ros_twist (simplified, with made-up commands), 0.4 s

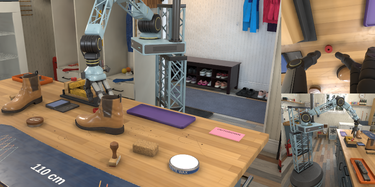R 534 664 66, -1 -2 -100, -48 87 -1, 45, tips 0 -36 176, 30 122 160, 0 33 178, -30 125 157. Base. Camera 648 2029 530, -23 -92 -31, -97 25 -1

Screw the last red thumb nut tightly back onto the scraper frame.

twist: {linear: {x: -0.002, y: 0.009, z: -0.014}, angular: {x: 0.01, y: -0.01, z: 0.17}}
gripper: {position: 0.045}
thumb: {thumb_x: 0.000, thumb_y: 0.000, thumb_z: 0.000}
index: {index_x: 0.000, index_y: 0.000, index_z: 0.000}
middle: {middle_x: 0.000, middle_y: 0.000, middle_z: 0.000}
ring: {ring_x: 0.000, ring_y: 0.000, ring_z: 0.000}
cmd_vel: {linear: {x: 0.000, y: 0.000}, angular: {z: 0.000}}
